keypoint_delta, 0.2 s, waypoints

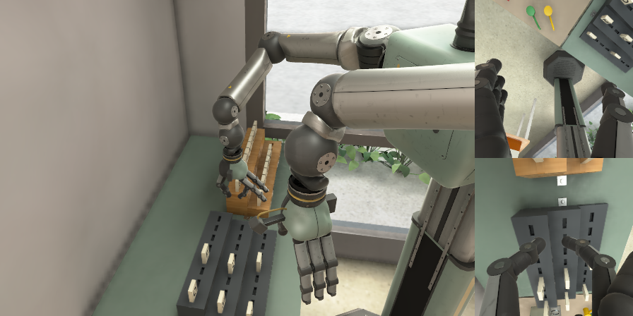R -30 837 971, 1 100 1, 98 -1 -19, 21, tips 0 -20 145, 23 102 129, 0 18 146, -23 102 129. L 99 546 456, 0 100 0, -31 0 95, 126, tips 0 76 145, 23 -74 147, 0 -74 147, -23 -74 147. Base. Camera 1796, -1 58 82, 100 2 0

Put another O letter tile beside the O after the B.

R481498449495500500504500498t500500500i500500501m500500500r500500501 L500500500501500500500500500 B500500500
